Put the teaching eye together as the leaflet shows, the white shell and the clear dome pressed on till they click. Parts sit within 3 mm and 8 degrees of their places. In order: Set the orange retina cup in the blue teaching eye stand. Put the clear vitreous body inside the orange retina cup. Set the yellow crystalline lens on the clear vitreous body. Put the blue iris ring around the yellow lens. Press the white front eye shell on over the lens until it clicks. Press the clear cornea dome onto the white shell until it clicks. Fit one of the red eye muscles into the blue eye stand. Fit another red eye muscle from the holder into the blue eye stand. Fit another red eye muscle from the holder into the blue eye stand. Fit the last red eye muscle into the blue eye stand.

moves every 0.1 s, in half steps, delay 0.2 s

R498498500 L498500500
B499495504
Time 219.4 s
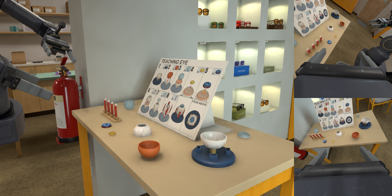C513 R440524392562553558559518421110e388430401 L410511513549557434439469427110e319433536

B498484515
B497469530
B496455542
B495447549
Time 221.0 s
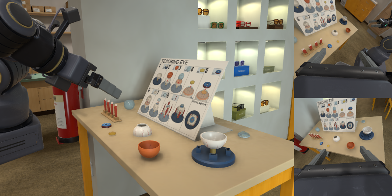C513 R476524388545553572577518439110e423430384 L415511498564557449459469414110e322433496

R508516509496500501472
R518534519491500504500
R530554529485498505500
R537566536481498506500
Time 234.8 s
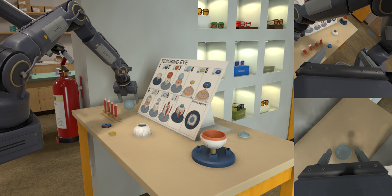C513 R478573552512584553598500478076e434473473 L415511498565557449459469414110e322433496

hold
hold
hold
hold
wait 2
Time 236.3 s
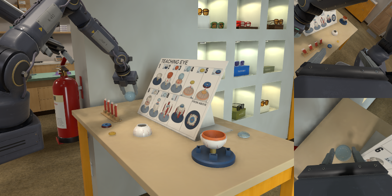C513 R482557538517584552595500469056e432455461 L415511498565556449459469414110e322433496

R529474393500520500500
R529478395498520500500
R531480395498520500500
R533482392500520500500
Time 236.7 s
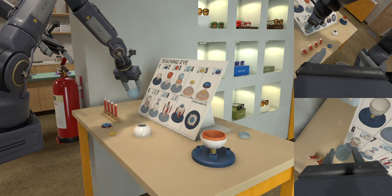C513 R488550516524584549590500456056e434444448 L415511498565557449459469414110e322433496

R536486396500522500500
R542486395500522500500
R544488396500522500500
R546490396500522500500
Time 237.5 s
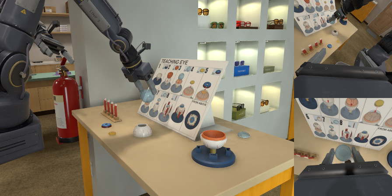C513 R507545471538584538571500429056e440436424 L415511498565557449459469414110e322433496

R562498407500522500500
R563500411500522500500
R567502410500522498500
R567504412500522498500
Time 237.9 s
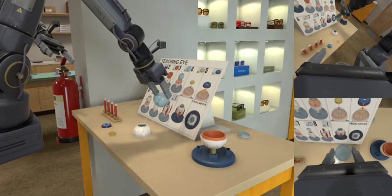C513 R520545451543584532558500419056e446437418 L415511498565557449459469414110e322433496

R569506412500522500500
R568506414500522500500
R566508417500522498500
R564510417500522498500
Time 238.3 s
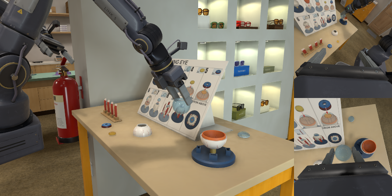C513 R536546432548584524544500410056e454441417 L415511498565557449459469414110e322433496

R556512427500518500500
R542514443500514500500
R524516463500510498500
R511514480500506498500
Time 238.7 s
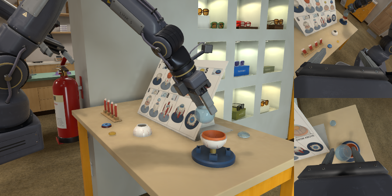C513 R549549415551584517530500405056e463448417 L416511498565557449459469414110e322433496

R502506491
hold
hold
hold
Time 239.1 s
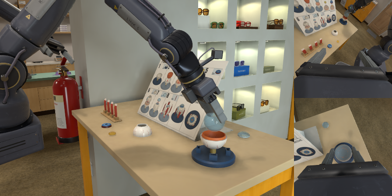C513 R552552411552584515527500404056e465450416 L416511498564557449459469414110e322433496

hold
hold
hold
R496496501
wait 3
R496516501
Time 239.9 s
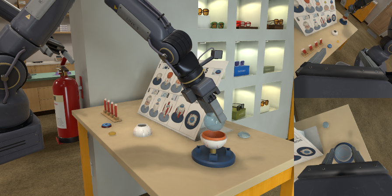C513 R552552411552584515527500404056e465449417 L416511498564557449459469414110e322433496

R496536501
R498542498
R498538498
R498526498e514516501
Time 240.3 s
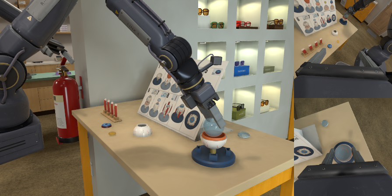C513 R552559411552584515527500404056e468452415 L416511498564557449459469414110e322433496

R496514501500500500512e509510504
hold
hold
R498498498
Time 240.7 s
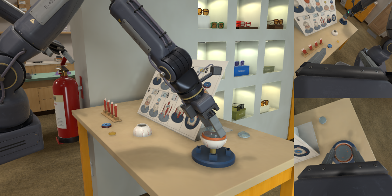C513 R551563412552584514527500404056e471454415 L416511498565557449459469414110e322433496

hold
hold
hold
hold
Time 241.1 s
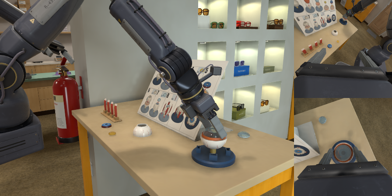C513 R551563412552584514527500404068e471454415 L416511498564557449459469414110e322433496

R498478498
R492458501500498500476
R466452516500488500500
R438462530498478502500
R416480540498468502500
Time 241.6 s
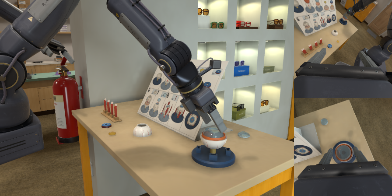C513 R549556413551584516530500405068e466450415 L416511498564557449459469414110e322433496

R405502546498464502500
R403516546498464502500
R401522547498464502500
R401524549498466502500
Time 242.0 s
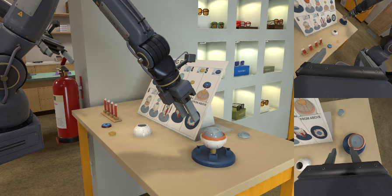C513 R530555422545585527553499415044e457442406 L415511498564557449459469414110e322433496

R404522552498468502500
R406520554498468502500
R405522556498468502500
R407520558500472502500
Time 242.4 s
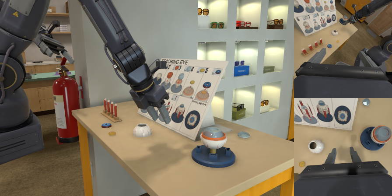C513 R509560434536586536572499431044e455440400 L415511498564557449459469414110e322433496

R410518561500474502500
R410518565498474502500
R412518565498476500500
R418520562498478500500
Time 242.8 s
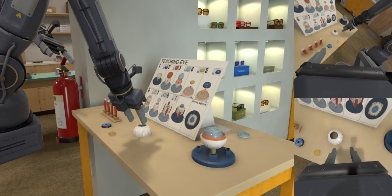C513 R489565447526587541585500447044e454440405 L415511498564557449459469414110e322433496

R420522562500478500500
R434522551500482502500
R448524538500486502500
R470524524500492500500
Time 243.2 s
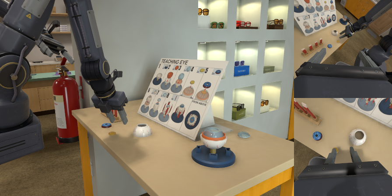C513 R473570460519588544592500460044e452441423 L415511498565557449459469414110e322433496

R486520511500496500500
R496510501
hold
R500500498
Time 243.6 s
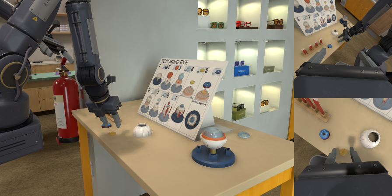C513 R469574463517588545593500464044e452445432 L415511498565557449459469414110e322433496

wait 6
R500500498
hold
hold
hold
R498514500
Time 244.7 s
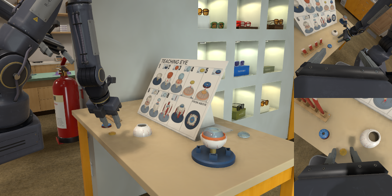C513 R469574463517588545593500464044e452445432 L415511498565557449459469414110e322433496

R498528500
R500528500
R500520498
R498510498
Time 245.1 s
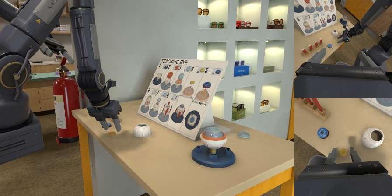C513 R469579463517588545593500464044e455449438 L415511498565557449459469414110e322433496

hold
hold
R500498498500500500480
hold
hold
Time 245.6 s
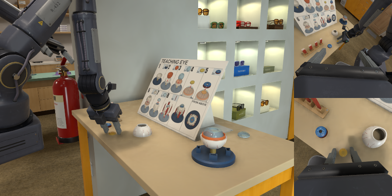C513 R469580463517588545593500464044e455451439 L415511498565557449459469414110e322433496

hold
hold
hold
hold
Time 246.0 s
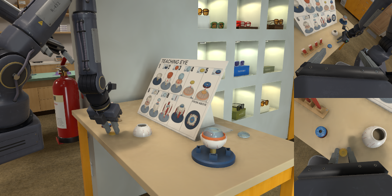C513 R469580463517588545593500464027e455451439 L415511498565557449459469414110e322433496

hold
R502478498
R507458495500504500500
R528442485500512500500
R552438474500520500500
R576444462500530500500
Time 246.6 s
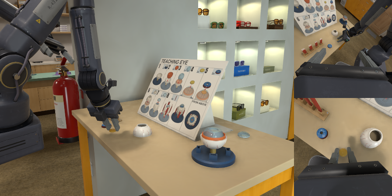C513 R470574462518588544593500462027e452444429 L415511498565557449459469414110e322433496

R587458453500534500500
R593470452500536500500
R596476450500538500500
R594480448500538498500
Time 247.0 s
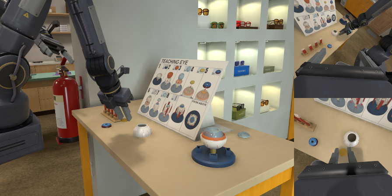C513 R487564454527588539582500442027e453439409 L415511498565557449459469414110e322433496

R594478446500538498500
R591476445500538500500
R591478441500536500500
R590478439500536500500
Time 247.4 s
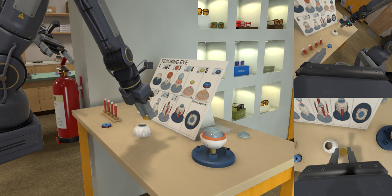C513 R508559443538588529562500422027e456441398 L415511498565557449459469414110e322433496

R586478437500536498500e512510486
R584476436500536498500e511510494
R583478434500536498500e515514495
R585482431500536500500e522518498
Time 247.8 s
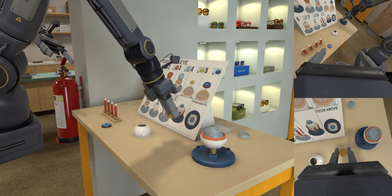C513 R528555430544588518539500408027e459444393 L416511498565557449459469414110e322433496

R577490435500532500500
R565504443500526498500
R551516456500520498500
R529520472500512498500
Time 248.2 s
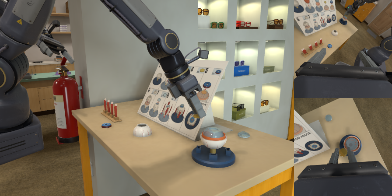C513 R546552416547588507514500401027e465448392 L416511498565557449459469414110e322433496

R512518486500506500500e518516497
R501510496e509510494
Re504504497
hold
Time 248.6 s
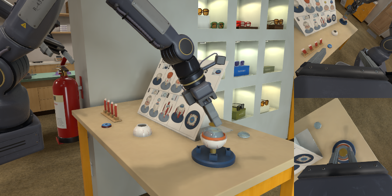C513 R552557411547588503506500400027e469452392 L416511498564557449459469414110e322433496

hold
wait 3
R496496501
hold
hold
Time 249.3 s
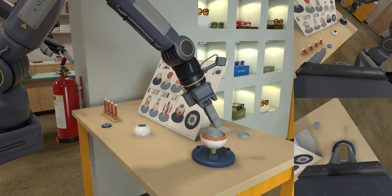C513 R551557411547588503506500400027e469452392 L416511498564557449459469414110e322433496

hold
R498506500
R498514500
R498514500
R498508500498500500511
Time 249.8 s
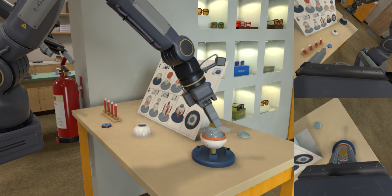C513 R551558411547588503506500400027e469453392 L416511498564557449459469414110e322433496

R496502501
hold
hold
hold
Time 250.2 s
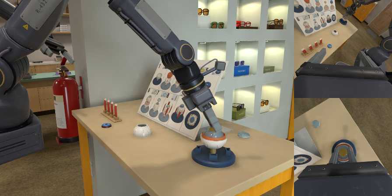C513 R551560411547588502506499400034e470453393 L416511498564557449459469414110e322433496

hold
R498478500
R492458503502498500520
R472450524502488498500
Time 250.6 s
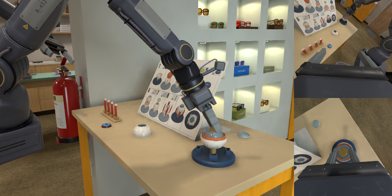C513 R551558411547588502506499400038e469453393 L416511498564557449459469414110e322433496

R447460542500476500500
R430480562500468500500
R423502567500466500500
R420516572500464500500
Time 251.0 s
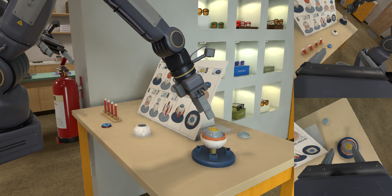C513 R542551420547588510521500402058e462446390 L415511498564557449459469414110e322433496

R418524572500464500500
R417526570502464500500
R417526570502464500500
R417524568500464500500
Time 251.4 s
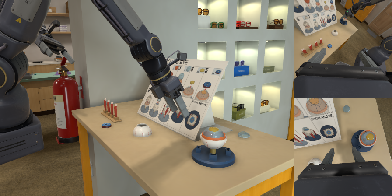C513 R524555435543588522547500412058e459444393 L416511498564557449459469414110e322433496

R417522570500464500500
R415518571502464500500
R415516569502464500500
R415514569500462500500
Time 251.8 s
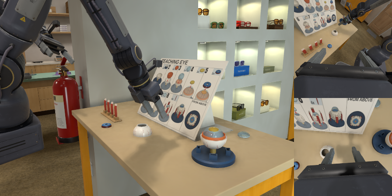C513 R506560451535587533569500428058e457442402 L416511498564557449459469414110e322433496

R413512571500462500500
R413508571500462500500
R413506571500462500500e489500541
R415508567500464500500
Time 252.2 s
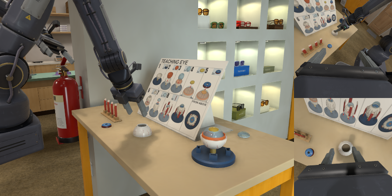C513 R488563466525587542587500450058e454441416 L415511498564557449459469414110e322433496

R413510567500464500500
R414516565502464500500
R419524560502468502500
R433530547500476502500
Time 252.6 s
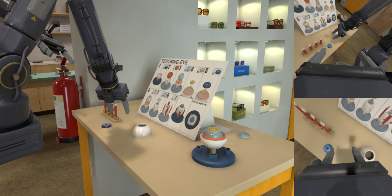C513 R470566480513587547597499475058e450442427 L415511498565557449459469414110e322433496

R451534531500482500500
R470532516
R487524505
R494512499
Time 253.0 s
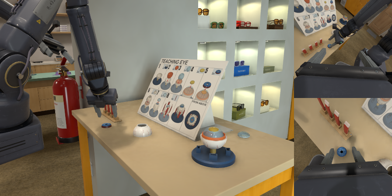C513 R459573488506587548599500489058e446446442 L415511498565557449459469414110e322433496

hold
hold
hold
hold
hold
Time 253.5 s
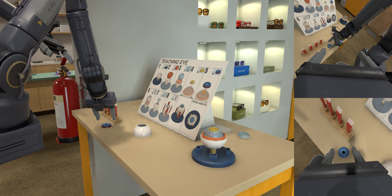C513 R458575488506587549599500489058e445447444 L415511498565557449459469414110e322433496

hold
R502500498
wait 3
R500514498
R500528500
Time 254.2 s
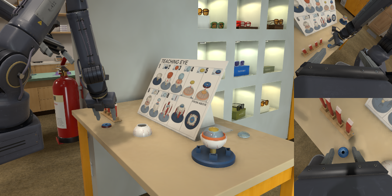C513 R458575488506587549599500489058e445447444 L415511498565557449459469414110e322433496

R500528500
R500520500
R500510498
hold
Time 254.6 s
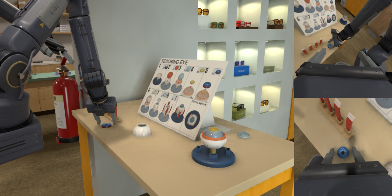C513 R459580488506587549599500489058e445452451 L415511498565557449459469414110e322433496

hold
R500498500500498500480
hold
hold
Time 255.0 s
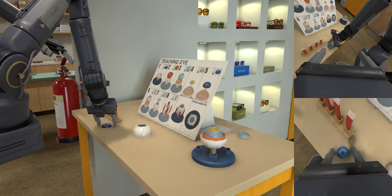C513 R459581488505587549599500489058e445453451 L415511498565557449459469414110e322433496

hold
hold
hold
hold
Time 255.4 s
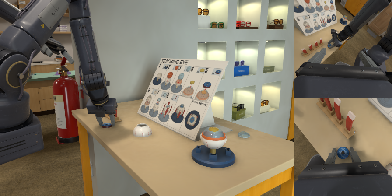C513 R459581488505587549599500489040e446452451 L415511498565557449459469414110e322433496

hold
R503480493500502500500
R510462488500506500500
R531450472500514500500
R553448456500524500500
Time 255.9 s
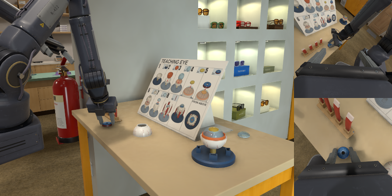C513 R460577487506587548599500488040e446449446 L415511498565557449459469414110e322433496

R569452443500530500500
R574460440500532500500
R579466435500534500500
R581470432500534500500
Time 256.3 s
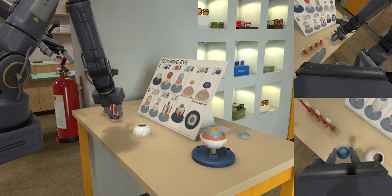C513 R474567476516587546595500467040e450442428 L415511498565557449459469414110e322433496

R581474432500536500500
R581476432500536500500
R579476433500534500500
R581478432500534498500
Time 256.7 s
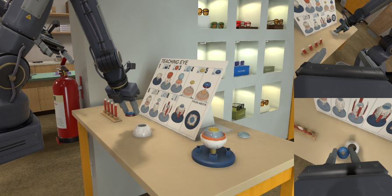C513 R492561462527587540582500443040e454440410 L415511498565557449459469414110e322433496

R582480428500536498500e510506441
R581480430500536500500e507508452
R581480430500536500500
R582480428500536500500
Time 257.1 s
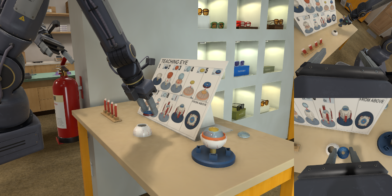C513 R510557447537587531565500424040e456441396 L415511498565557449459469414110e322433496

R580480428500536500500
R578480429500536498500
R580480428500536498500
R580482428500536500500
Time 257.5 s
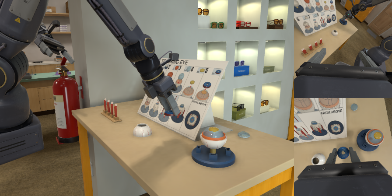C513 R528553432544587520542500409040e458443391 L416511498565557449459469414110e322433496

R577488431500536500500
R575494433500534498500
R559506446500526498500
R543516458500520500500
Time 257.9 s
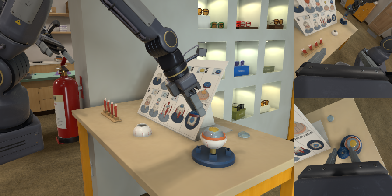C513 R545551417548587508516500401040e463447389 L416511498565557449459469414110e322433496

R524520475498512500500
R506518491
R500510500500500498500
R498502500
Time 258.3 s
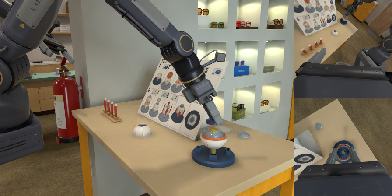C513 R552555411548588503506500400040e468452390 L416511498564557449459469414110e322433496

hold
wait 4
R496496501
hold
hold
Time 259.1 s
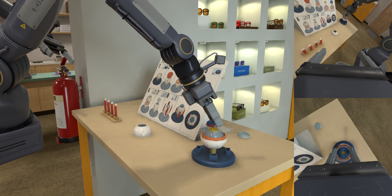C513 R552556411549587503506500400040e468452391 L416511498564557449459469414110e322433496

hold
R498508500
R498520500
R498518500
R498510500500500500513
